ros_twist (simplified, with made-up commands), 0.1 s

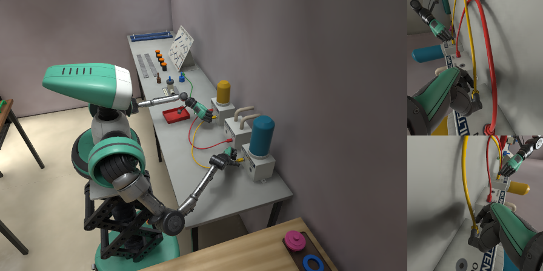R 592 -75 51, 82 -5 -57, -1 99 -10, 6, tips 18 32 107, 18 62 108, 6 44 74, -10 40 66, -21 39 59. L 595 326 51, 82 2 -57, 3 100 8, 5, tips 18 -32 107, 18 -61 108, 7 -43 74, -10 -40 66, -21 -39 60. Base. Camera 120 -901 1015, 25 72 -64, 95 -33 0

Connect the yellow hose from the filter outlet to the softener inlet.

right_twist: {linear: {x: 0.015, y: -0.002, z: -0.003}, angular: {x: 0.00, y: 0.00, z: 0.00}}
right_gripper: {position: 0.004}
right_thumb: {thumb_x: 0.000, thumb_y: 0.000, thumb_z: 0.000}
right_index: {index_x: 0.000, index_y: 0.000, index_z: 0.000}
right_middle: {middle_x: 0.000, middle_y: 0.000, middle_z: 0.000}
right_ring: {ring_x: 0.000, ring_y: 0.000, ring_z: 0.000}
right_little: {little_x: 0.000, little_y: 0.000, little_z: 0.000}
left_twist: {linear: {x: 0.021, y: -0.001, z: -0.002}, angular: {x: 0.00, y: 0.00, z: 0.00}}
left_gripper: {position: 0.000}
left_thumb: {thumb_x: 0.000, thumb_y: -0.070, thumb_z: -0.030}
left_index: {index_x: 0.010, index_y: 0.066, index_z: -0.030}
left_middle: {middle_x: 0.000, middle_y: 0.001, middle_z: -0.022}
left_ring: {ring_x: 0.000, ring_y: 0.000, ring_z: -0.020}
left_little: {little_x: -0.003, little_y: 0.001, little_z: -0.022}
cmd_vel: {linear: {x: 0.000, y: 0.000}, angular: {z: 0.00}}
